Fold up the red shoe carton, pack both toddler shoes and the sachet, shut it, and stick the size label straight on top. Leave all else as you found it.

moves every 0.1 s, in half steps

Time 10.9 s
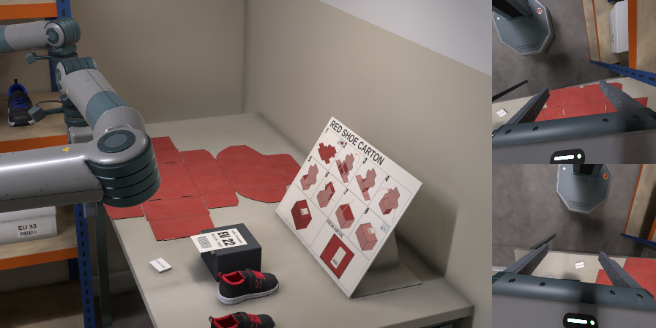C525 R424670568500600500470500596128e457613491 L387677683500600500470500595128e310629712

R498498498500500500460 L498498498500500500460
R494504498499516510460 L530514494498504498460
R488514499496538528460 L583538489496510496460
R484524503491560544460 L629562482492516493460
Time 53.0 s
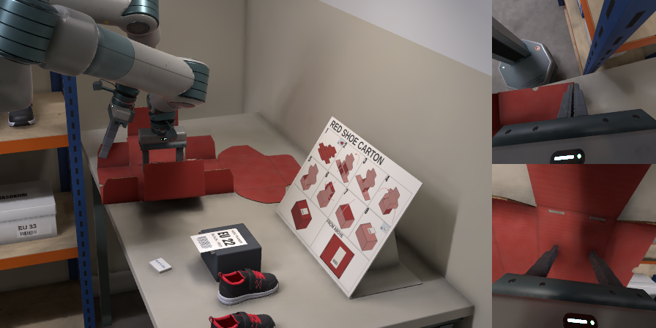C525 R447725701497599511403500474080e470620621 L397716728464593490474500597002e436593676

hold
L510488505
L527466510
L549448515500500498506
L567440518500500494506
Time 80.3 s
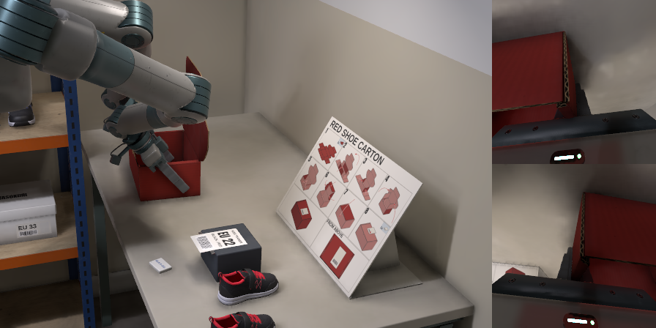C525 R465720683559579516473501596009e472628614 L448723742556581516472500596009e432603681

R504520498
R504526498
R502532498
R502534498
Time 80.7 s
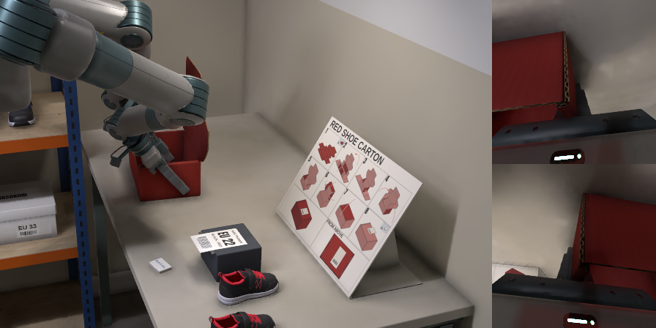C525 R465721684559579516473500596009e471629613 L448723742556581516472500596009e432603681

R502538496
R502542496
R504540498
R506534498500500496497
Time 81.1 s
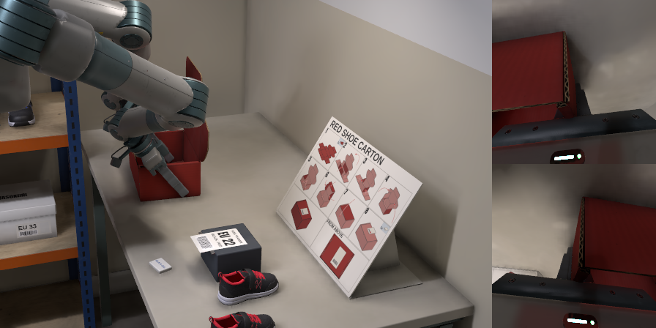C525 R464723683556581516473500596009e471630613 L448723742556581516472500596009e432603681

R508530499503500492506
hold
hold
hold
hold
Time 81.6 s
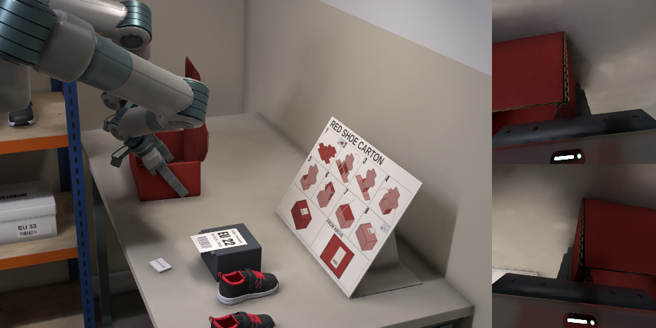C525 R464723683556582515473500596009e471630612 L448723742556581516472500596009e432604681

hold
R510524499 L508526499503500490535
R510518501e490506505 L508522499
R510514501 L508512499
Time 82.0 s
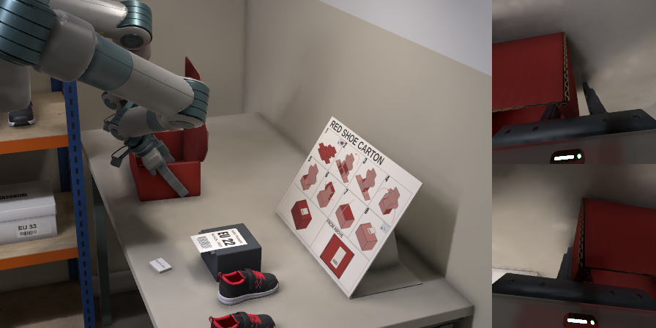C525 R464723683556582515473500596009e471630613 L447723742555582517472499596044e432603681

R510508501 L508498499
R510504501 L508478499
R510498501 L508452499501500490500
L506418500498500498500
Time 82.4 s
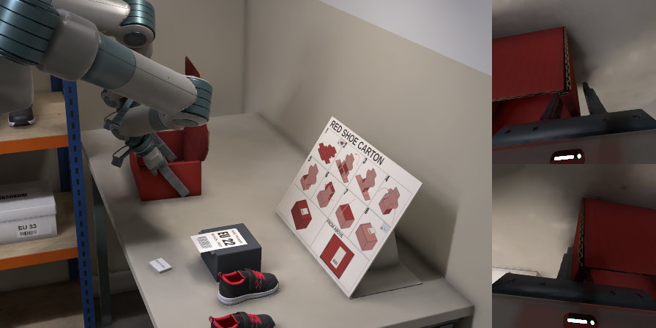C525 R465723684556581516472500596009e472629613 L449719742558580516472500596044e433602680

R507498492 L500390500493500510500e522398495
R510500475 L500366500487502519500
R519502453 L498366500484502525500
R529504432500496496500e541498455 L498400500487502519500
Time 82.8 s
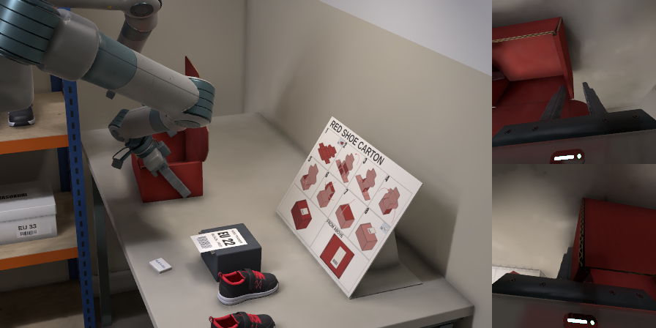C525 R466722681558580516474500596009e473629611 L449700742551585511473504596044e437582678

R537504418e552494443 L498446498
R542504409500496496500e554494435
R544504405500496496500e557494428 L498498500500500502500
R547502401502494494500e555492423
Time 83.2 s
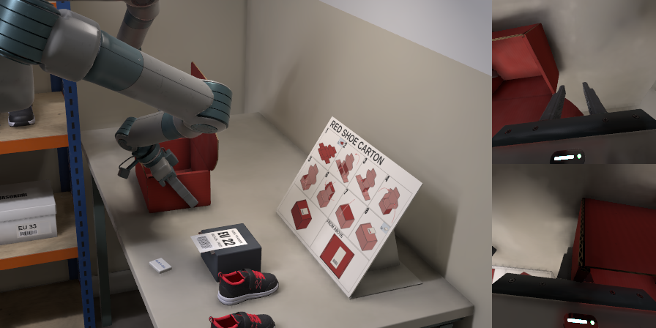C525 R473722666557581517471500596009e483627600 L449694742547588508473505596044e437575678

R547502399502494494500e553490423
R547502399502492494500e551488419
R545504399500492496500e548488417
R547504401500490496500e546484415
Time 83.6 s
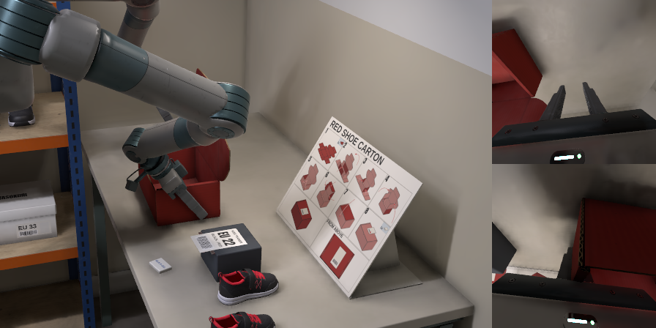C525 R480722649556581519467500594009e492624587 L449694742547588509473505596044e437575678

R546504403500488494500
R544502407502486494500e535498394
R542502413502486494500e529502390
R537502422502488494500
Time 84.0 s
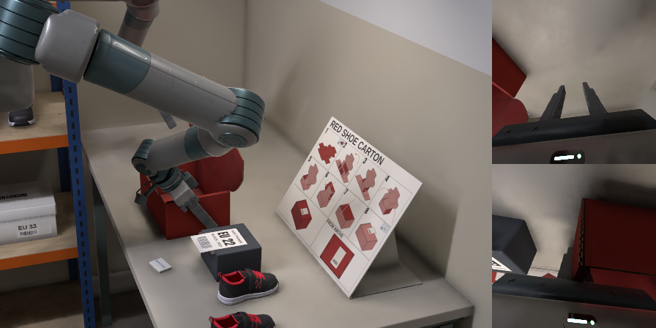C525 R487722634554581523461500592009e499622570 L449694742546588509473505596044e437575678

R530502438502490494500 L498498498
R519502459
hold
hold
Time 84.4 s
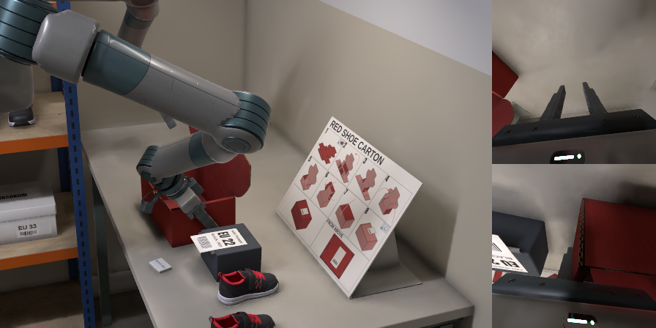C525 R490722628554581525458500591009e502620560 L449694742546588509473505596044e437575678

hold
hold
hold
R502502498502498494531
R502498498502498496500
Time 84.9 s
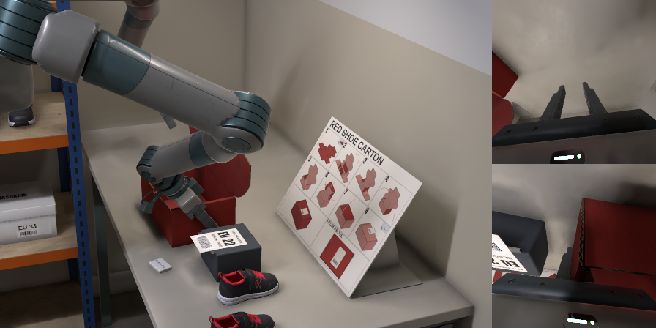C525 R490722628554581524458501591027e502620560 L449694742546588509473505596044e437575678

R502492498500498500500
R498480498498498506500
R498462498493500514500e522452493
R496444498488500525500e530426494
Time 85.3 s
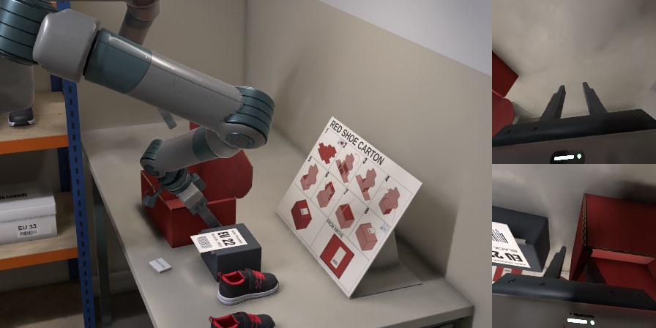C525 R491719627550584523458501591040e503617559 L449694742546588509473505596044e437575678

R492426497484500533500e537404492
R488410497481500539500e537390488
R482386493479500543500e535376484
R478374493479500545500e531370480
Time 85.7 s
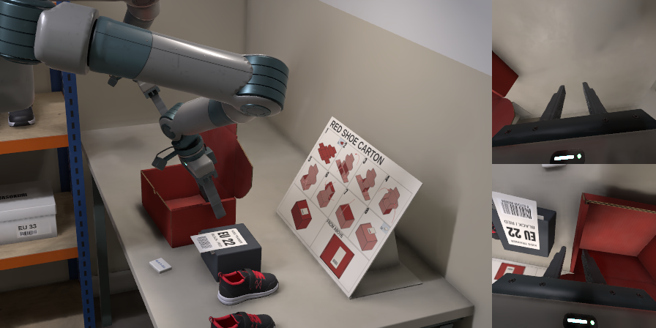C525 R489704627530594513457501590040e509600558 L449694742546588509473505596044e437575678

R480400493486500533500e519404487
R486444497493500520500
hold
hold
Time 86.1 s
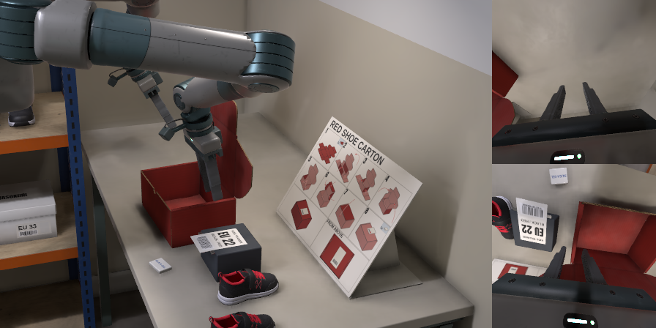C525 R487694626519598509457500591040e512588555 L449694742546588509473505596044e437575678

hold
hold
R496498500
hold
R496496500
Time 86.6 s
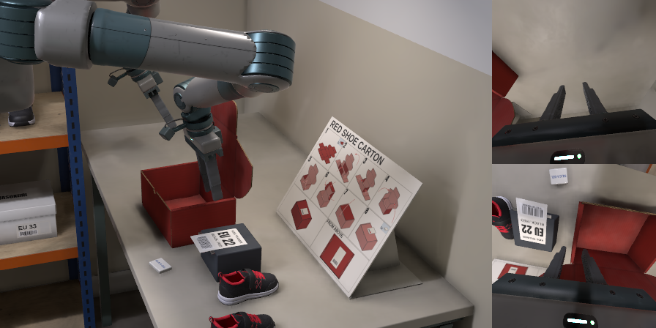C525 R487694626519598509457500591040e512588555 L449694742546588509473505596044e437575678

hold
hold
B496499500
B485497498
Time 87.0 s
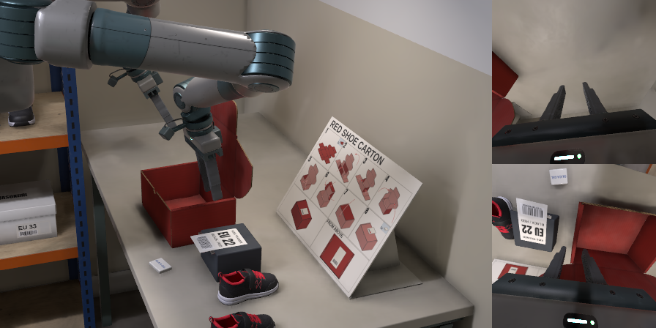C525 R487694626518598509457500591040e512588555 L449694742546588509473505596044e437575677

B470494497
B455491495
B446489494
B442489493
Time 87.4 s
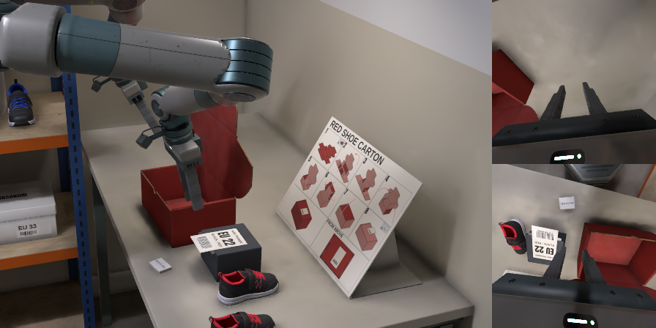C525 R474693610519598509459500591040e500588541 L437693726547588508474505597044e427575664

B446490494
B455491495
B470494497
B486497499
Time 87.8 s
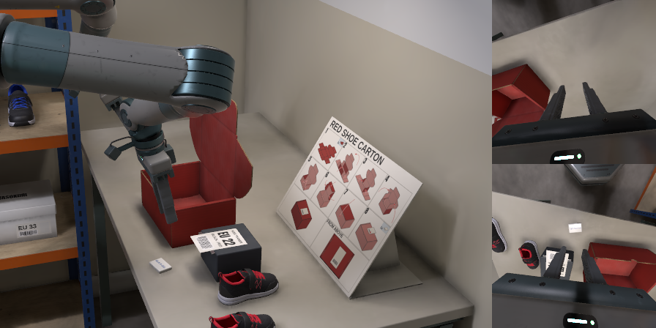C525 R462693595519598509460500592040e486588525 L427693712547588508475505597044e415576649

hold
hold
hold
hold
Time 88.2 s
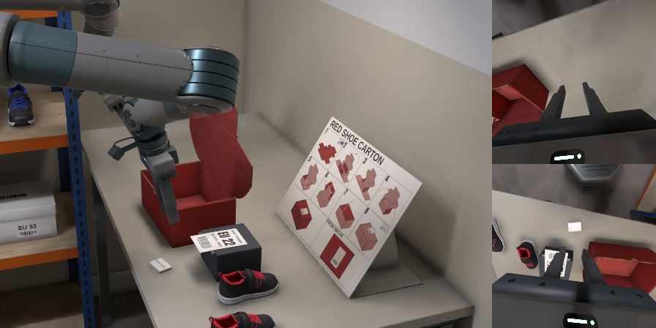C525 R464694597518598508460500592040e486588525 L429694714546588507475505597044e415576649

hold
hold
hold
hold
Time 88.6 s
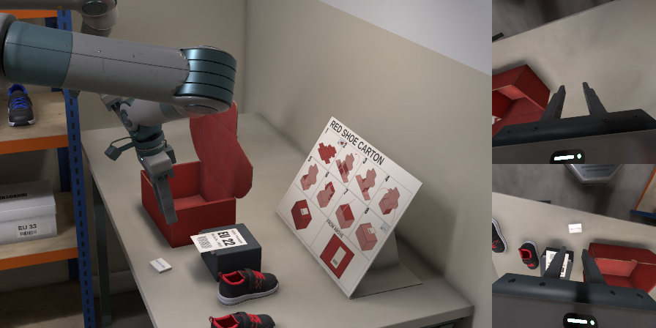C525 R463694596519598508460500592040e486588524 L428694713547588507476505597044e415575649

hold
hold
R496498500
hold
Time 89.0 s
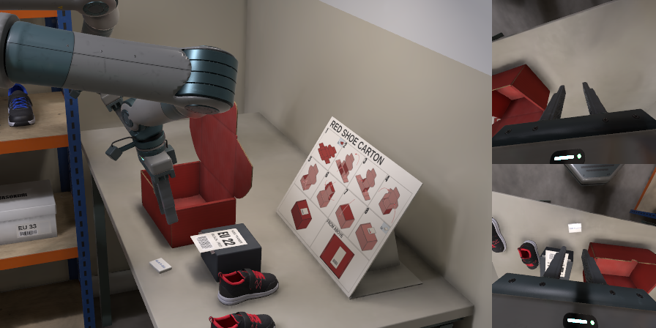C525 R463694596519598508460500592040e486588524 L428694713547588507476505597044e415575649

R494504498502512500520 L507502518506514502500
R490520493506534502500 L528510560515542509500
R485534489510556505500 L544520599525570520500
R483542487510570505500e491560485 L544524617534586528500
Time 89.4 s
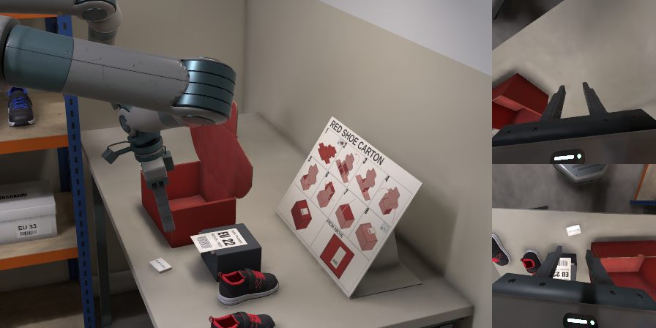C525 R462696595519598508474497597060e485592523 L432695720544590505494498600044e413580653

R483538491510574507500e488558493 L533526614540588535500
R482534493508576507500e488554497 L517524603545586541500
R484532495507576511500e486552499 L508522595547584545500
R486528499505576512500e488544501 L504518588551582549500
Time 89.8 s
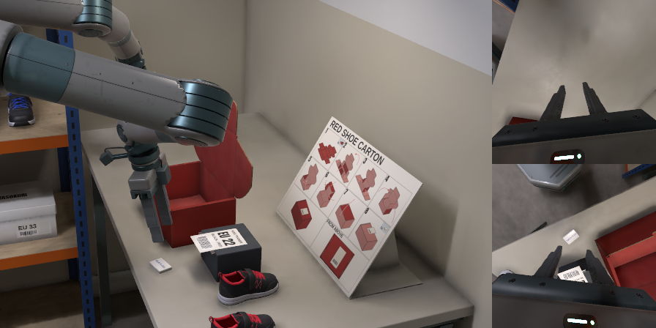C525 R459703594518598505518492598060e483602522 L436700739525596509546480587044e409591660

R488526501505576514500e488540499 L506516587553578552500
R488520501503574518500e490532495 L510510587557576552500
R490516499503572520500 L514504587557576552500
R492512497503572522500 L518496587559576552500
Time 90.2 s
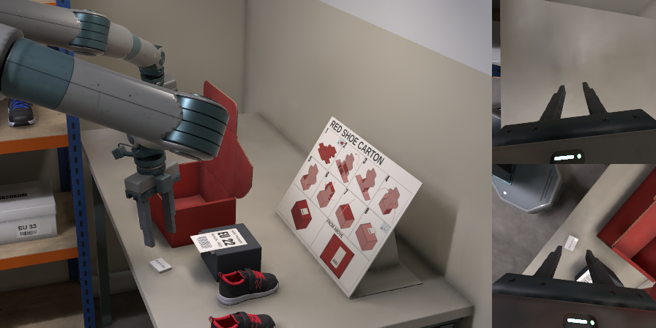C525 R458707594507600500563495577060e481608521 L439702756503594535588481544044e407603659

R490510495501562520500 L517494573551564543500
R494504496501540514500 L511494545534542526500
hold
R498498500
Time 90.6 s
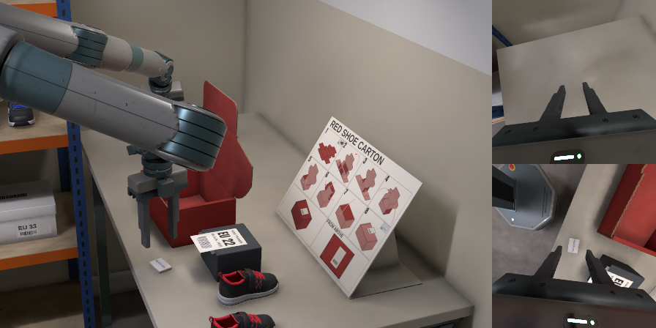C525 R457708593500600500579500561060e480611517 L441702763499586552598490518044e404611658

hold
hold
L498498500
R498502500 L498498502502502502500
R498524498500498498500 L502494524517520517500
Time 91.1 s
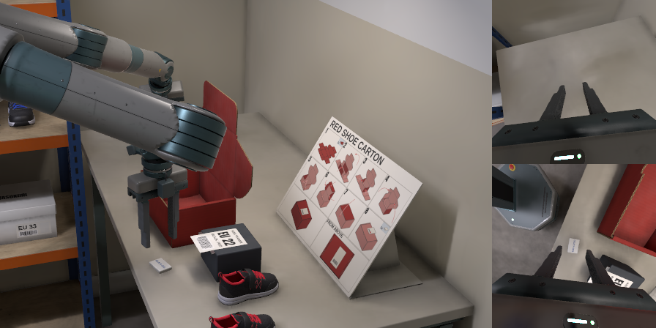C525 R457709593500600500579500561060e480611517 L441702763499585552598490518044e404612658

R496552496 L511490551534544532500
R496572496e487534515 L516486569547564547500
R498576498e485536517 L519486571552572556500
R500562500 L518486565554572560500
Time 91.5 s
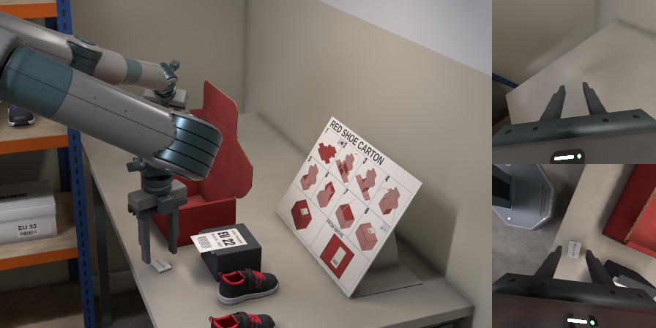C525 R457719593500600500579500562060e478616519 L444700773499571570599512489044e400620660

R498548500500498500500 L514488557552570558500
R496526500 L510492537537552543500
R496512500 L503494518
L500494504
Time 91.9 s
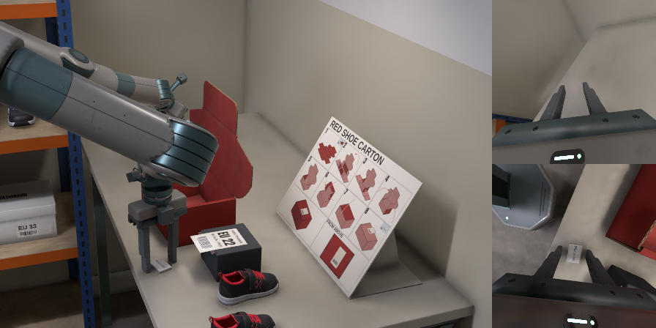C525 R457725593500600500578500562060e477619520 L447699781507554584583543465044e393629662

hold
hold
hold
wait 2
L492494497
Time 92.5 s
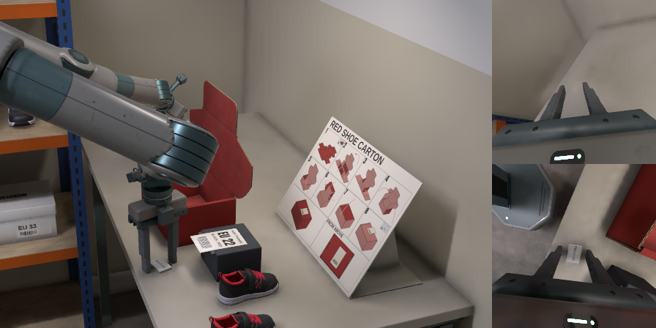C525 R457725593500600500578500562060e477619520 L447699781508553584583544465044e393629662

L490492497
hold
hold
hold
hold
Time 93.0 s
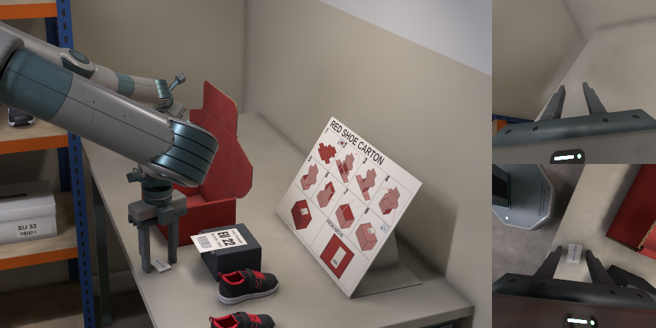C525 R457725593500600500578500562060e477619520 L446699781508553584583544465044e394629661

R498498500500500500468
hold
hold
hold
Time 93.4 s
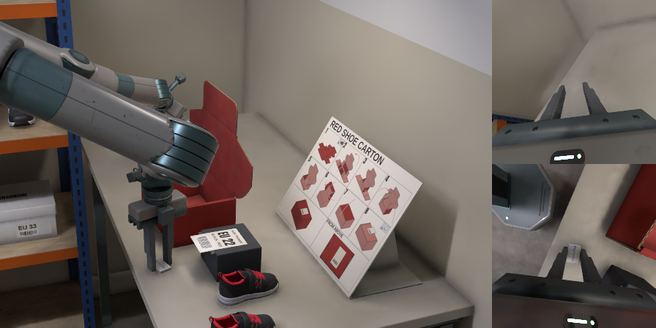C525 R457725593500600500578500562031e477619520 L446699781508553584583544465044e394629661

hold
hold
R498478500503500492496 L499494510517522521500
R498458500507500484500e499502480 L505492522533544542500
R498440500514500469500e489522459 L508492527542560559500
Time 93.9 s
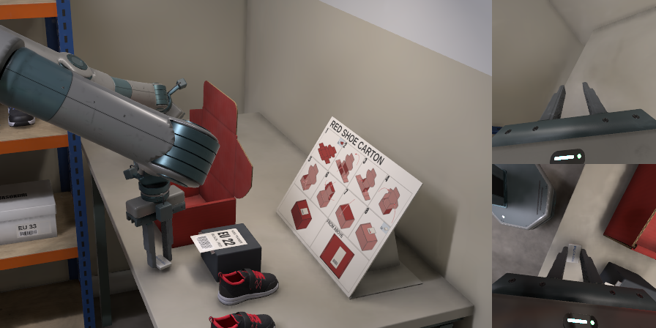C525 R457722593505600502578495562031e477619519 L447698784513545588570559460044e392632661

R496434500521500455500e470556440 L511490521544562561500
R511422509515488449500e463568455 L515488509544562561500
R533410522501470452500e471556490 L518488497546564563500
R552396537485454455500e488526529 L523486487546568565500
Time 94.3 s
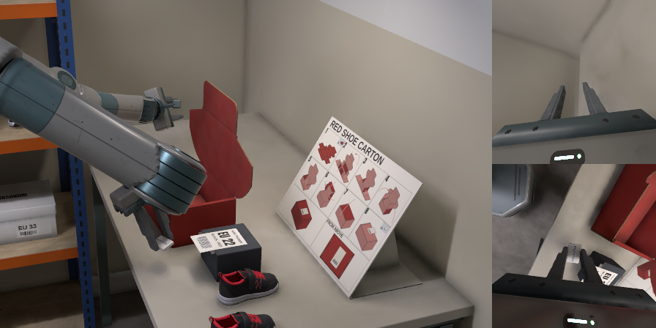C525 R460708595530595510567471569031e472628511 L450697785532530590527588461044e384642661

R553390550477446458500 L528488476546570567500
R544390567477444456500 L529486460546570567500
R532396586483442457500 L526486444544572565500
R521420610489440461500e520452597 L521484421542574565500
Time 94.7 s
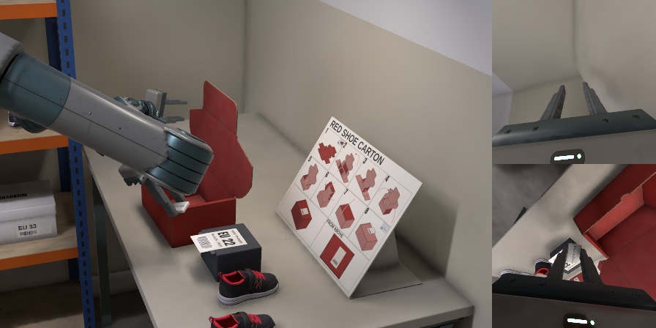C525 R468691607549586512533469589031e474624522 L455696779556526579478596484044e375652657

R511448631496436468500e512456593 L512482407538576565500
R503486640495434480500e506462585 L503484388534578564500
R499516640490430493500e503466574 L494484375530578566500
R499534630480432505500e501462576 L485486361528580566500
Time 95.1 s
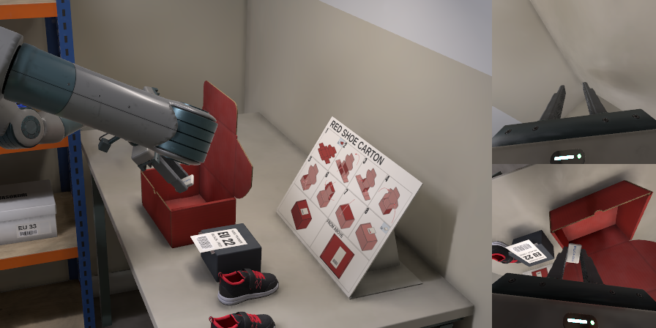C525 R469689630550582528493472596031e476617538 L455694760574539555443580520044e361664651

R500540618471434512500e499456584 L476484348526580568500
R495528604459442511500 L466484341523580570500
R488512593451448507500 L460482339522576570500
R483498569460464503500 L466484376516558555500
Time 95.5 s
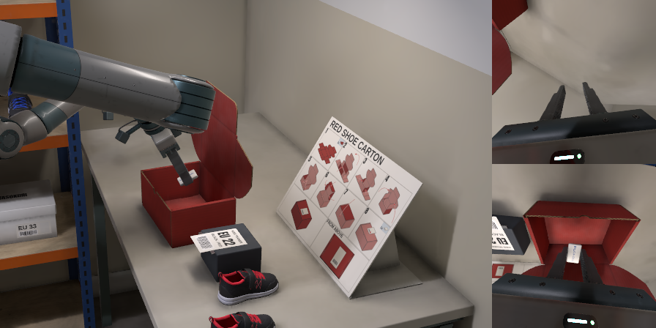C525 R469694646538589524465490593031e475610555 L451692738573560532434552554044e348670652

R488494537474480500500 L477490426508536533500
hold
R500496498498498500500
hold
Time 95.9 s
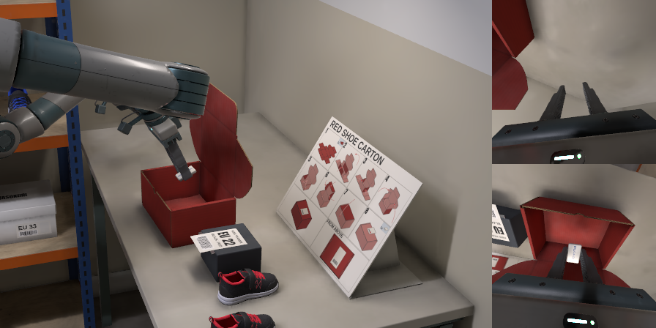C525 R468693651536592517457500590031e472606563 L448691729568570523436540566044e345670654

hold
hold
hold
R500500498 L502496500
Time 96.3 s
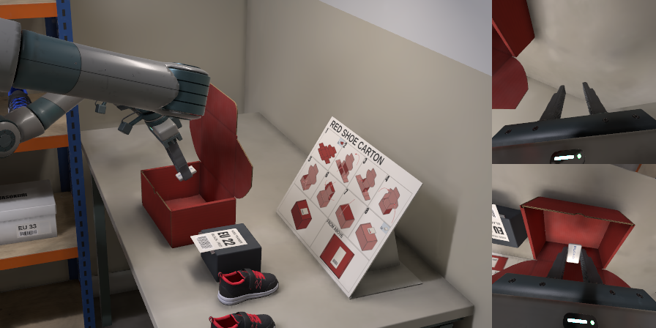C525 R468693651536592517457500590031e472606563 L448691729568570523436541565044e345670655

L504496500
hold
R500498496 L502498498
hold
hold
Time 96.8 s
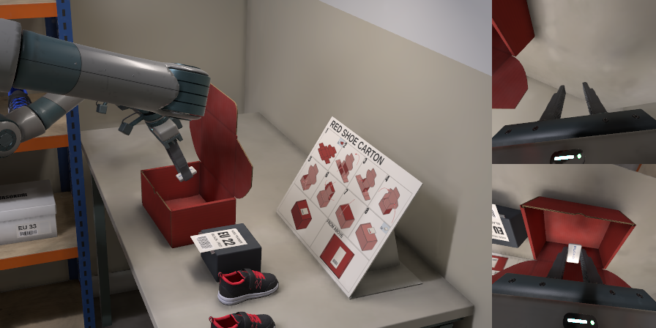C525 R468693651536592517457500590031e472607563 L449691729568569523436541565044e346670655

hold
R500538498495500514500 L481488449510522525500
R500578498488500527500e481534513 L460478401521544549500
R500612498482500537500 L438468370529560570500
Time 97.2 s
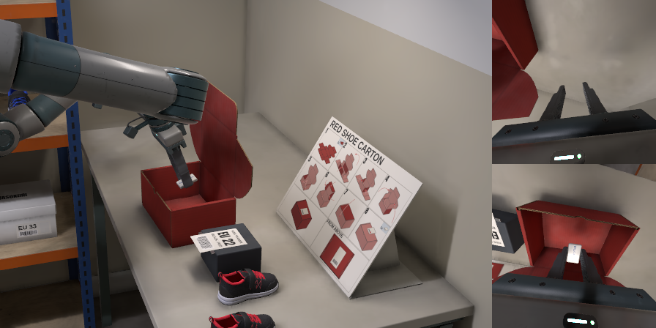C525 R468698651530594514457500590031e471609563 L446690723563575520439531573044e345669656

R500618498481500539500 L428466373531560574500
R500606498484500537500 L441474414522544556500
R500592498488500531500 L465484454
R498570498490500523500
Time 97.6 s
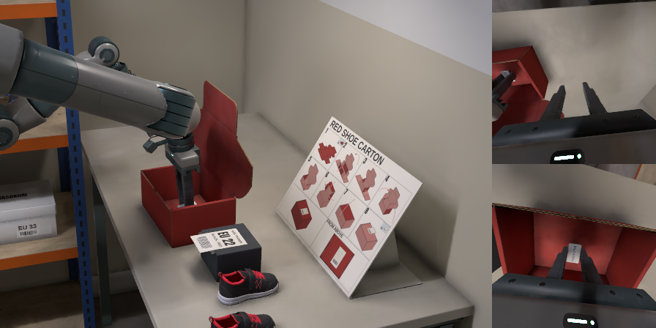C525 R469717650508600504457500590031e464618569 L437685707540590519456500590044e344667662

R496554498493500518500 L494496496500502504500
R498530498
hold
hold
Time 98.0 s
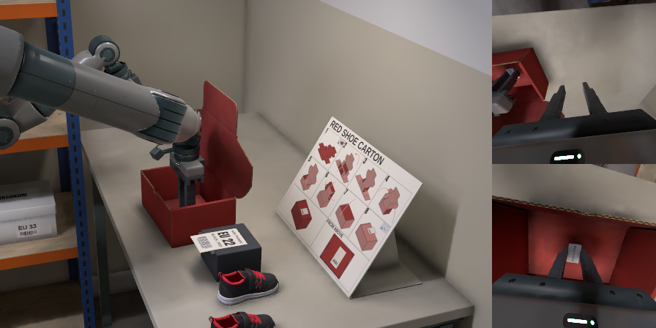C525 R468725651500600500457500590031e460623572 L436685706538591518457500590044e344667662

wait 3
L500498496
L500500494
hold
hold
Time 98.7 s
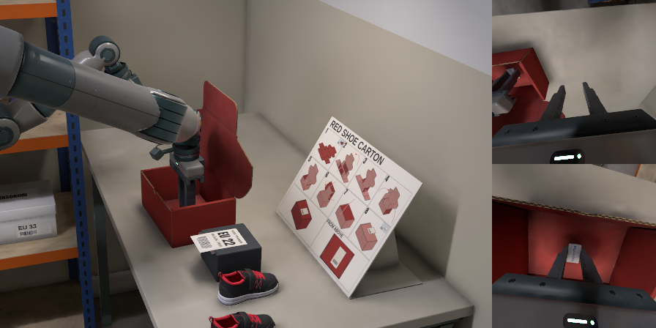C525 R468725651500600500457500590031e460623572 L437685706538591518457500590044e344667662

hold
R498496498500500500512
R500492498
R500484498502500496500
